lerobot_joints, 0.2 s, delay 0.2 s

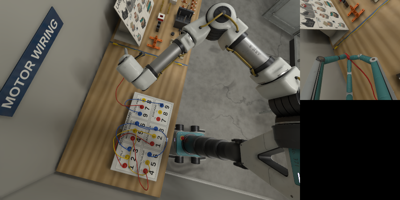R joints 95 50 -112 96 61 -92 -53, 646 -460 148, 14 -57 -81, -18 79 -58, 10, tips 0 -20 200, 8 1 197, -7 1 197. Torso joints 431. Base. Camera 565 -60 847, -10 -25 -96, -99 -7 12
{"j1.pos": 95.0, "j2.pos": 49.6, "j3.pos": -112.0, "j4.pos": 95.8, "j5.pos": 61.0, "j6.pos": -91.7, "j7.pos": -52.9, "grip.pos": 6, "thumb_x.pos": 0.0, "thumb_y.pos": -20.1, "thumb_z.pos": 199.8, "index_x.pos": 7.6, "index_y.pos": 1.2, "index_z.pos": 197.2, "middle_x.pos": -6.5, "middle_y.pos": 1.1, "middle_z.pos": 196.8, "t1.pos": 430.7, "forward.pos": 0.0, "left.pos": 0.0, "turn_left.pos": 0.0}

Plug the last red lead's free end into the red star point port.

{"j1.pos": 99.1, "j2.pos": 57.7, "j3.pos": -98.5, "j4.pos": 104.2, "j5.pos": 86.8, "j6.pos": -93.3, "j7.pos": -53.8, "grip.pos": 6, "thumb_x.pos": 0.0, "thumb_y.pos": -20.2, "thumb_z.pos": 199.8, "index_x.pos": -6.1, "index_y.pos": 0.2, "index_z.pos": 192.6, "middle_x.pos": 7.6, "middle_y.pos": 0.2, "middle_z.pos": 191.7, "t1.pos": 430.5, "forward.pos": -0.2, "left.pos": 0.0, "turn_left.pos": 0.0}
